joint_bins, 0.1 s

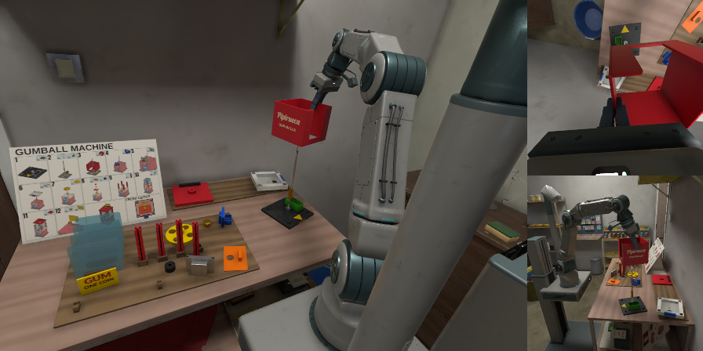R joints 35 20 10 66 10 80 -43, 585 -218 434, 33 9 -94, -29 96 -1, 3. Torso joints 482. Base. Camera -167 377 615, 78 -43 -45, -44 -89 9

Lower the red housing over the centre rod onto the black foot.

129 127 128 144 130 114 124 1 128 128 128 128
